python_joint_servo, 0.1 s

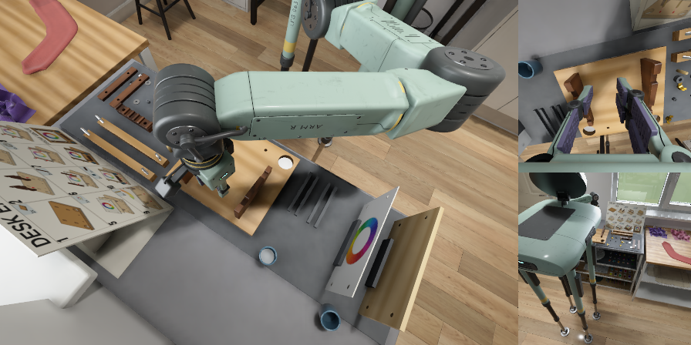R joints -56 106 81 102 71 95 -38, 708 20 915, -1 -1 -100, -18 -98 1, 36. Torso joints 593. Base. Camera 804 170 1375, -34 -18 -92, -57 82 5
arm.servo_j([-0.981, 1.855, 1.411, 1.781, 1.244, 1.659, -0.657])
arm.gripper.move(0.036)
torso.move(0.593)
base.move(0.000, 0.000, 0.000)

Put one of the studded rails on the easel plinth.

arm.servo_j([-0.837, 1.845, 1.421, 1.777, 1.264, 1.652, -0.529])
